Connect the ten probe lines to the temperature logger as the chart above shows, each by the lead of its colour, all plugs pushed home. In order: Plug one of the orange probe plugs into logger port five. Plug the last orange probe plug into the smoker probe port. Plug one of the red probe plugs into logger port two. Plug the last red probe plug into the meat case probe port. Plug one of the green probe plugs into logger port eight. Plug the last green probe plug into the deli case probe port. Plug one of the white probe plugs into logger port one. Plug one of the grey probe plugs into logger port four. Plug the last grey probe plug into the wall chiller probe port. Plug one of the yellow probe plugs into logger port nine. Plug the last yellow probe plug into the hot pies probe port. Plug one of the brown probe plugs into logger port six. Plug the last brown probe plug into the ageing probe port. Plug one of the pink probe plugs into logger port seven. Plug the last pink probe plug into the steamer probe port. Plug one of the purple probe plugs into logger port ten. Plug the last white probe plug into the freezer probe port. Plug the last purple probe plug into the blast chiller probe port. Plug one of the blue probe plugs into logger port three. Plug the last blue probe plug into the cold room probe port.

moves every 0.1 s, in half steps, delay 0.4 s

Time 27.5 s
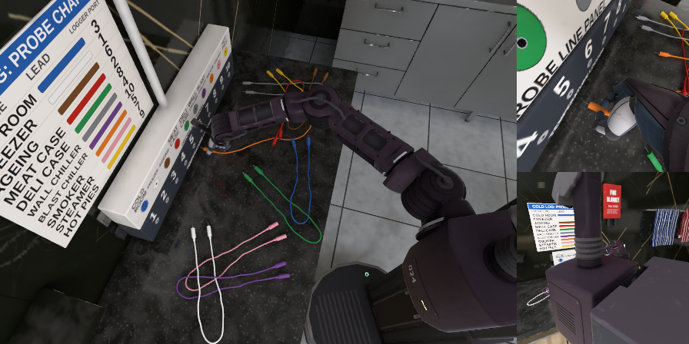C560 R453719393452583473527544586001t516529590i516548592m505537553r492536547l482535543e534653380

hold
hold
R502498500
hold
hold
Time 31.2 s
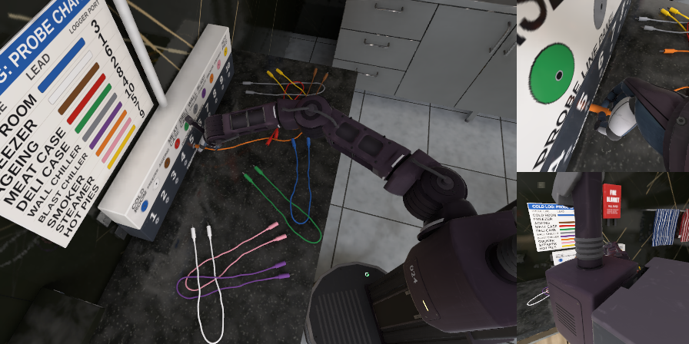C560 R445718397442579481531544584001t512529590i515548591m505537553r492536547l482535543e527656374

hold
hold
hold
R486498499502504504500
R484496497504508510500
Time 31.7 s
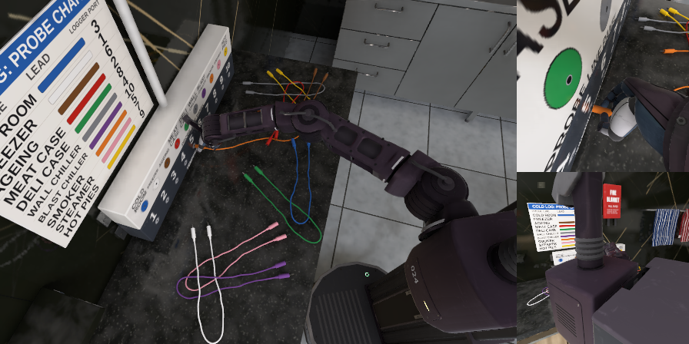C560 R444718397442579481532544584000t509530589i515548592m505537553r492536547l482535543e525657372

R484496497504508508500
R484494495502506506500
Rt509519488i505479484
R484496497
hold
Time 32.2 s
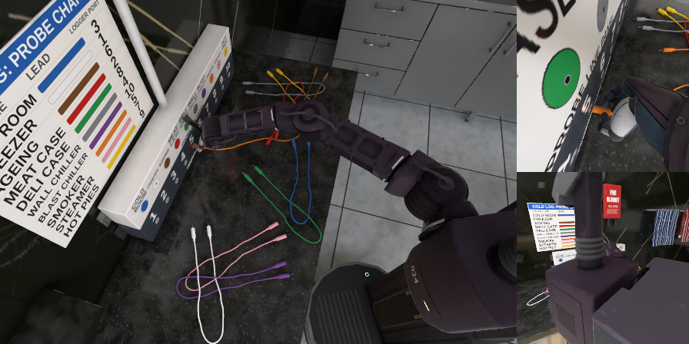C560 R444718397439578484534543584000t508531589i515548592m505537553r492536547l481535543e526656373

hold
hold
hold
hold
R494496494
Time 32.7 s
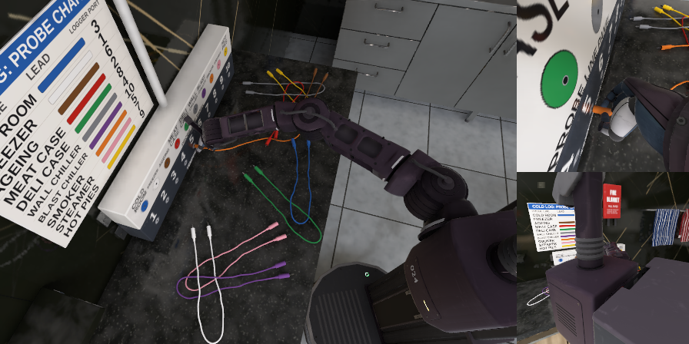C560 R443717397437576487535544583000t508531589i515548592m505537553r492536547l481535543e526656373

R498496492t508513493i503485489m500500502r500499501l500500501
R500496492t506501499i501498496m500500505r500498505l501498504
R500496494t504492502i499508499m500499509r500499505
Rt504490503i498509500r500499507l500499503
R504494496t502490502i498508500l500499502
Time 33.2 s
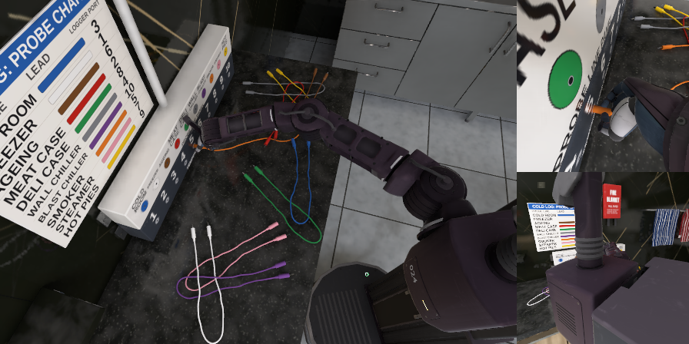C560 R442718397437576487535544583000t508531589i515548592m505537553r492536547l482535543e526656373

R516482501t501496500i499503500m500500502r500499503l500499503
R530468505r500500502l500500502
R554454498t500501499i500499500l500500502
R575450487
R583454477
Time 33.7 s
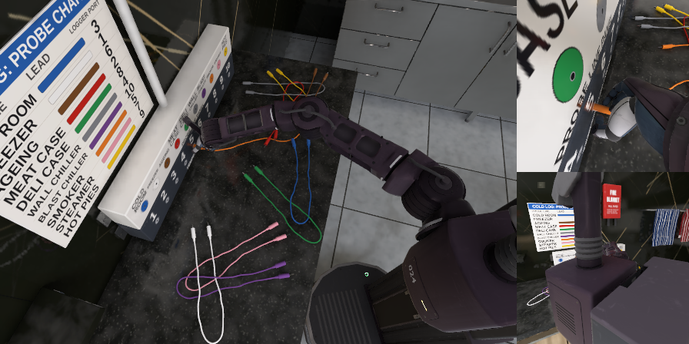C560 R442717396437576486535544583013t514522591i514557592m505536562r492534554l482533547e527655374

R579466471r500500499
R567476471
R553482474
R531490483
hold
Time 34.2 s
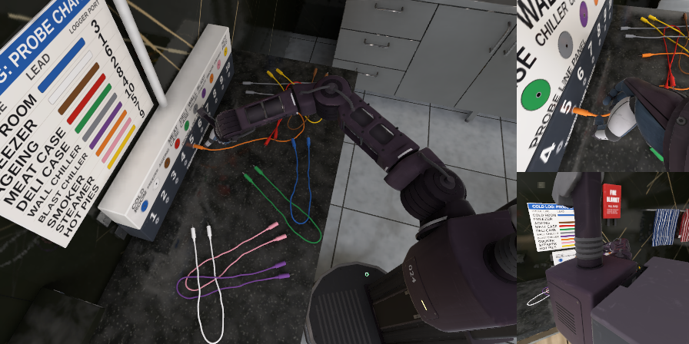C560 R456707395436576487535544583013t514521590i514557591m505536562r492534556l482533550e541650386

hold
hold
hold
hold
R517502523500498498500
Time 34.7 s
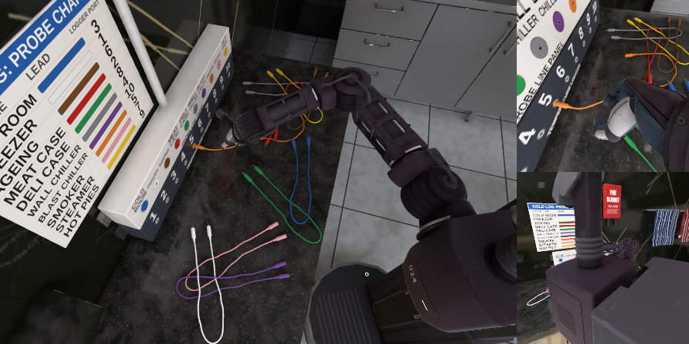C560 R467703390436576487535544583013t514522590i514557591m505536562r492534555l482533550e551650391

R534504549502496496500
R549506574508488494500
R557506588516480491500
R558506592520476489500
R558508592520476489500e562522512
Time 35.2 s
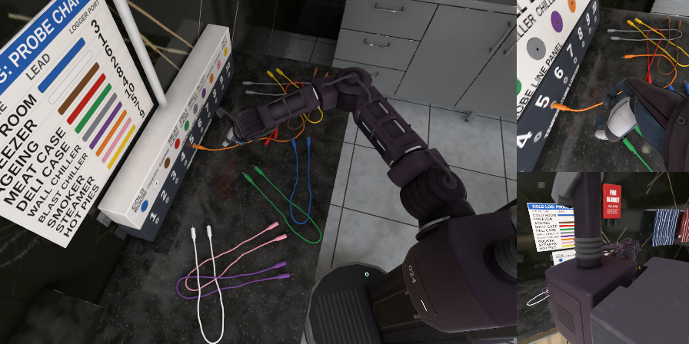C560 R469704393438577486534543583013t514522590i514557591m505536562r492534555l482533550e552650392

R558508590520476489500e560524508
R560510594522476489500e556526506
R558508592522476491500
R558510592522476493500
R558512590522476493500
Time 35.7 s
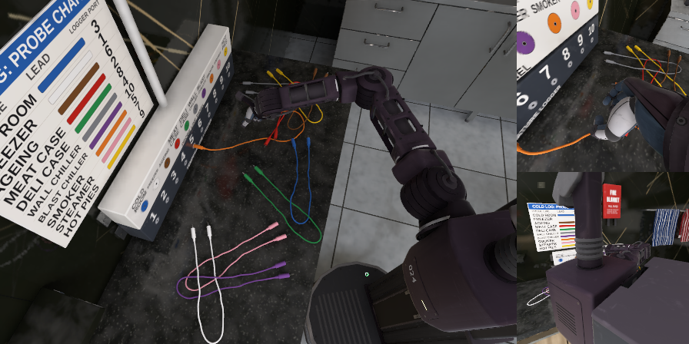C560 R483706416447584487522528593013t514522590i514557591m505536562r492534555l482533550e567654396

R558512590522478493500
R553514582520482495500
R545516570516486497500e516512499
R532522551e504508498
R521526533504498500500
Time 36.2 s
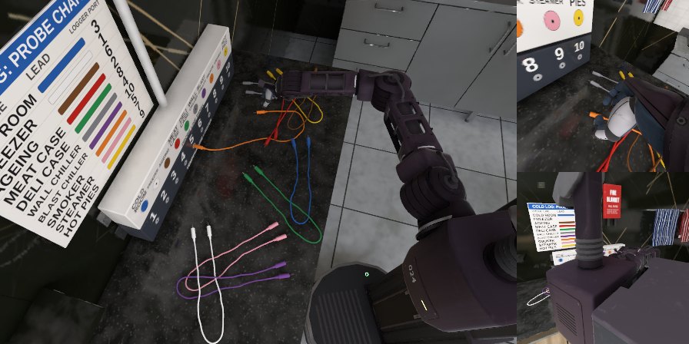C560 R498709441456589493502509600013t514522590i514557591m505536562r492534555l482533550e580659398

R511520514
hold
hold
hold
hold
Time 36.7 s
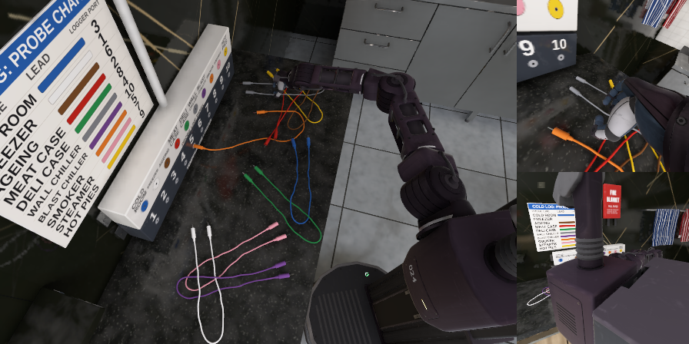C560 R507715455458591497494500600013t514522590i514557591m505536562r492534555l482533550e584661398

hold
hold
R498500496
R496500496
R496500496
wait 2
R483500479
R466502461
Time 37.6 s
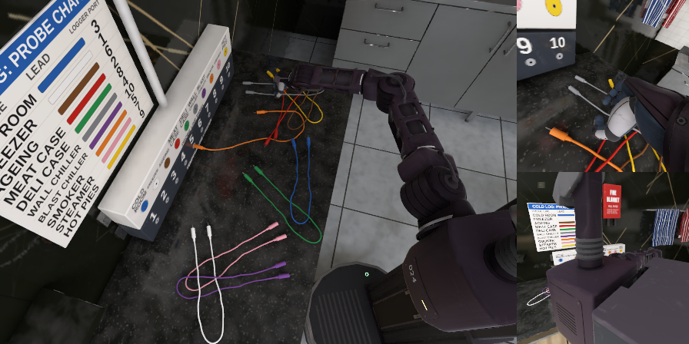C560 R507716456458591497494500600013t514522590i514557591m505536562r492534555l482533550e583661398

R448508446500498498500
R446518444
R460538458500498500500
R481556477
R496558492
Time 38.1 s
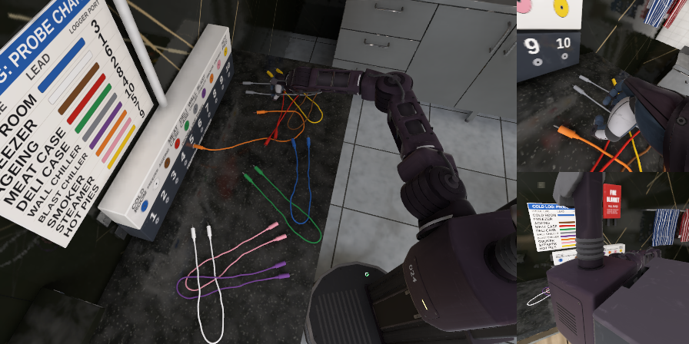C560 R503716452458591497494500600013t514522590i514557591m505536562r492534555l482533550e582660398

R500550496
R500536498
R500526498
R502514496
hold
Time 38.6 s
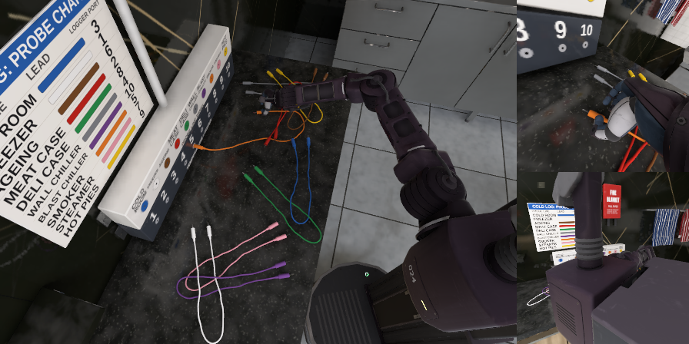C560 R495726444458591497493500600013t514522590i514557591m505536562r492534555l482533550e572658397

hold
Rt499499501i500500501
hold
hold
Rt500504501i501491501
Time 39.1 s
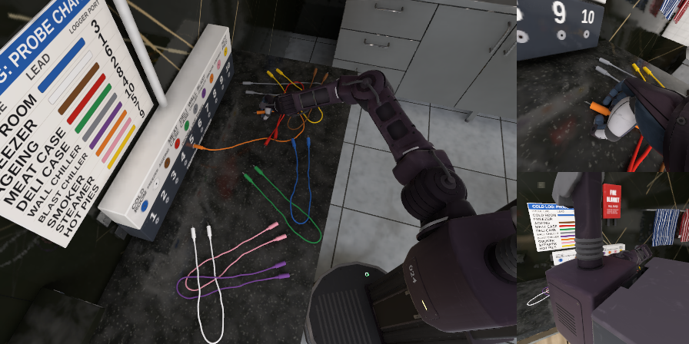C560 R495732444458591497493500600012t515522590i514557591m505536562r492534555l482533550e568657396

Ri500496501
R500504498i500496501
Rt499503500i500496500
hold
Rt499498500i500499500
Rt500507497i502493496m500500499r500500499l500500499
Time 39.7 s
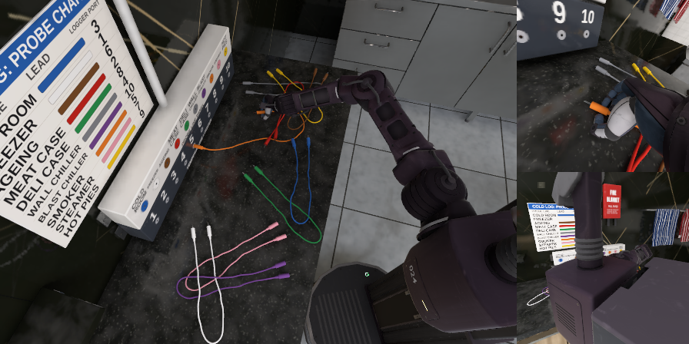C560 R495732444458591497493500600007t515524590i515552591m505536562r492534555l482533550e568657396

Rt501516492i503486491m500500497r500500497l501500498
Rt502521488i504482487
Rt502519489i503483488m500500497l501500498
Rt502519490m500500497r500500498l500500498
Ri504483490r500500498
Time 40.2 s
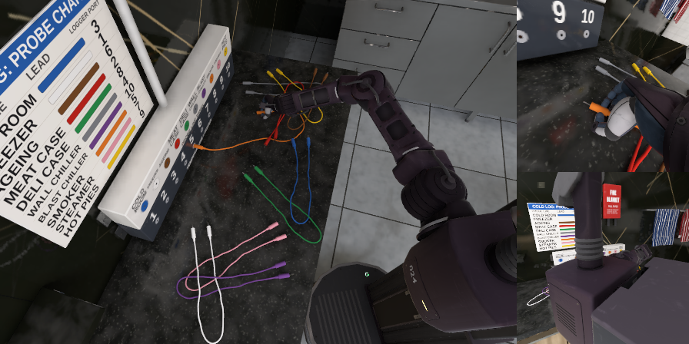C560 R495732444458591497493500600003t516526590i516549590m505536562r492534555l482533550e568657396

Rt501517491i503484490m500500497r500500498l500500498
Rt501515492i503486491r500500498
Rt501513494i502487493m500500497r500500498l501501498
Rt501511495i502489494r500500498
R502500498m500501498r499501498l500501498
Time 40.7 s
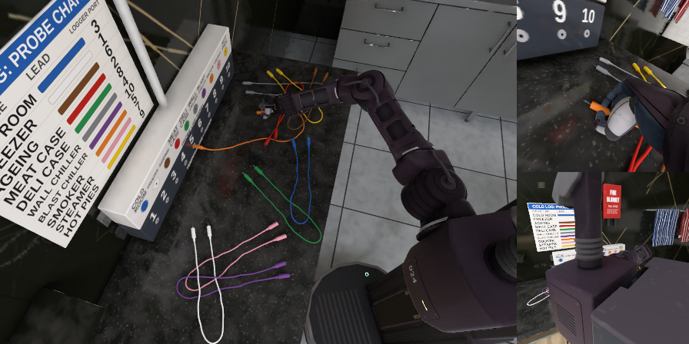C560 R495732444458591497493500600000t516529589i516547590m505536557r492534551l482533547e567657396

R502486498
R502468498t501512494i502488493m500501499
R500444498t501510495i501490494r500501499l500501499
R502430496t501506498i501494497e534494507
R500428496t501504498i500495497r500501499
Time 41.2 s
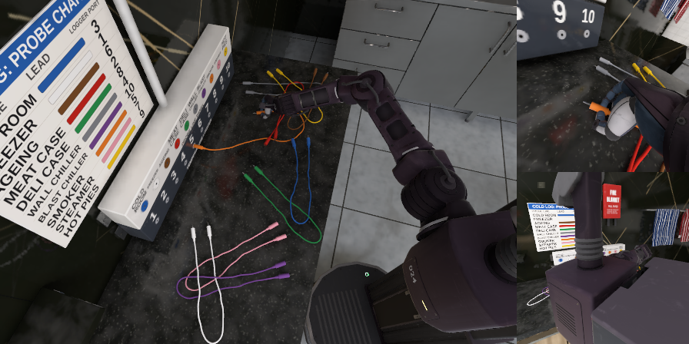C560 R495732444458591497493500600001t515529589i516547591m505537554r492534548l483534544e568657396

R500434498t501506497i498494496r500501500
R498444498t501508496i500493496
R500454498t501505497i501496498
R500472498
R500488498t501505498
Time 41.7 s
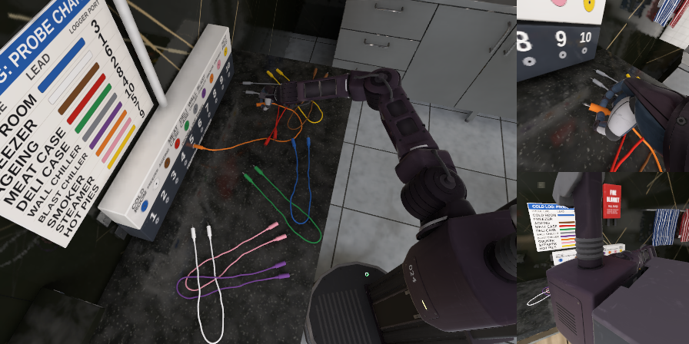C560 R496719444458591497493500600002t515528590i517547591m505538553r492535547l482535543e575657398

hold
hold
Rt501507498i501494498 B499497500
B495490500
B490479500
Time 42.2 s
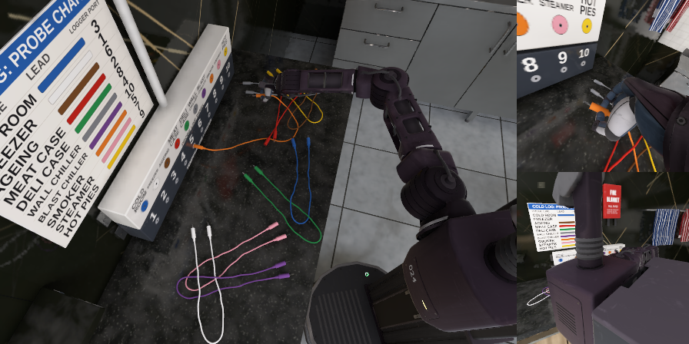C560 R496710444458591497493500600002t515528590i516547591m505538553r492536547l482535543e578657398

B485468500
B481459500
B478452500
B476448501
B475447501
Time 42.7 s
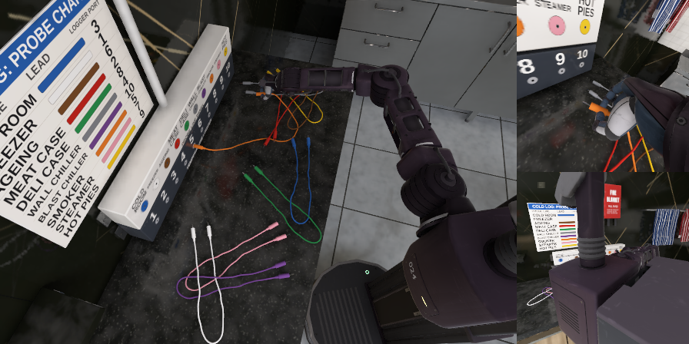C560 R496709447458591497493500600002t515528590i517547592m505538553r492536547l482535543e579657402

B476450500
B479454500
B483462500
B487471500
B491482500
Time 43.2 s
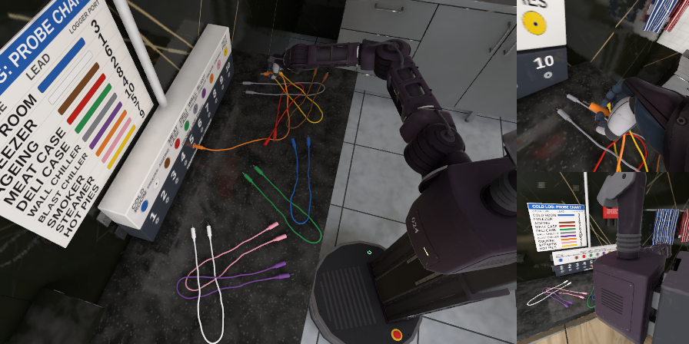C560 R504710474458591497493500600002t515528591i517547592m505538553r492536547l482535543e587657427

hold
hold
hold
hold
hold
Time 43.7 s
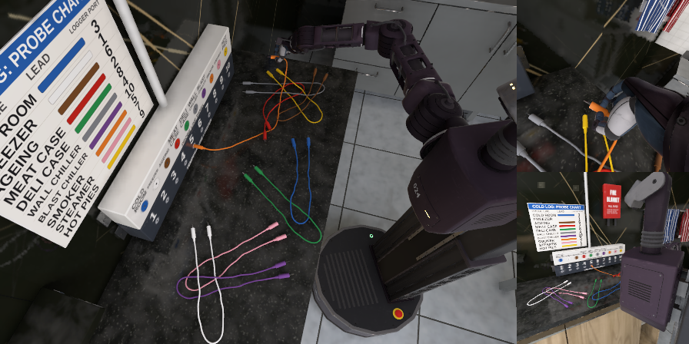C560 R510710493458591497493500600002t516528591i517547592m505538553r492536547l482535543e593657446

hold
hold
hold
R487486471496502500500
R474474445490506500500
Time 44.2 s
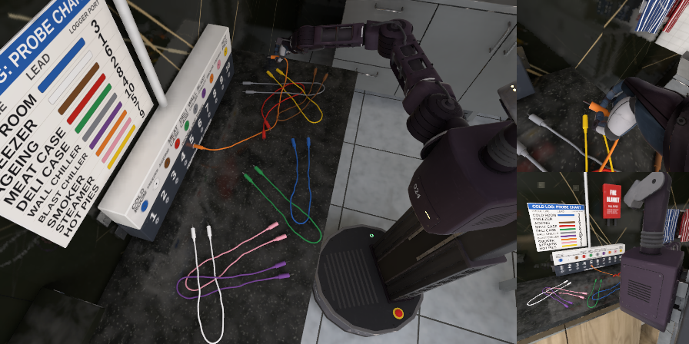C560 R510710492458591497493500600002t516528591i517547592m505538553r492536547l482535543e593657446

R463462422480512497500t501507496i500493496
R460458412472516497500t502509496i501492495
R456454406466518499500t502510495i501491494
R456454406464520499500t502511494i502490494
R456454406464522500500t502513493i502488493
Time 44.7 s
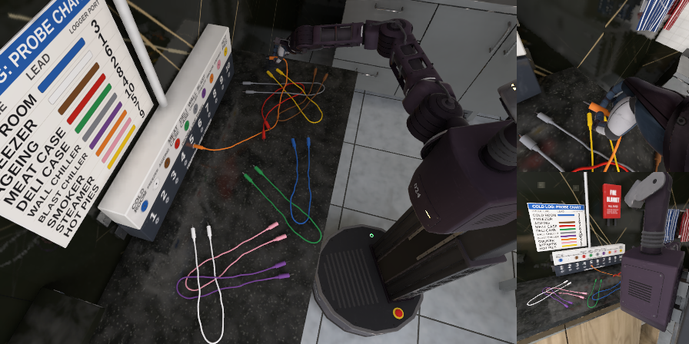C560 R507708488458591495494503600002t516528591i517547592m505538553r492536547l482535543e592656446

R456456408464520502500t501514493
R461462418468516503500
R469468433474514503500i503488492
R472472441478512503500t501513493
R458476440478512503500t501508496i502491495
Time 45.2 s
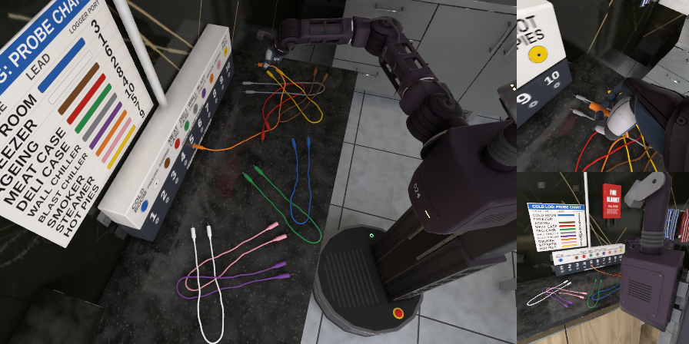C560 R497697465456587477511530595001t517529590i515547591m505538553r492536547l482535543e582653445

R437480435476514505500t500505498i501494497
R424496451482510503500e431460467
R421514477490504504500t501508497i501492496e428454461
R434518503t501510495i502491495e437472463
R452522510t501511494i502490494
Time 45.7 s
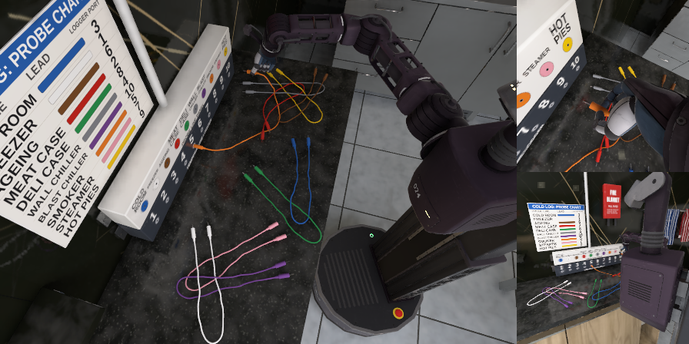C560 R488688447450579464521551583001t516529590i516547591m505538553r492536547l482535543e572649442

R472518509t501513494i501489493
Rt502514493i502487492
Rt502511494i501489493
Rt501507497i500493496
Rt501506497i501495497
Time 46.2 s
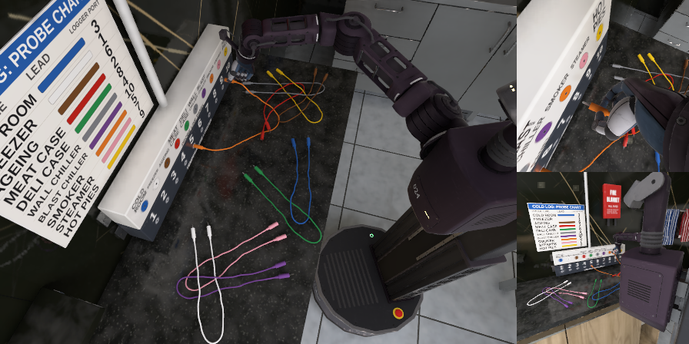C560 R470691442447574459524559577002t516528590i517547591m505538553r492536547l482535543e555642433

hold
Ri501494497
hold
R502498498
hold
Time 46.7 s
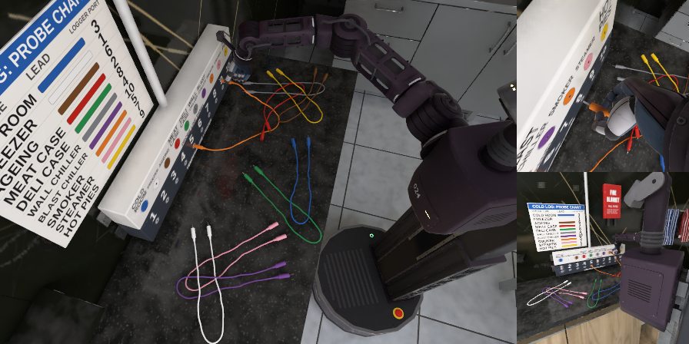C560 R468692442447574459524559577002t516528590i515547591m505538553r492536547l482535543e554643432

hold
hold
hold
R504498498
R504498500
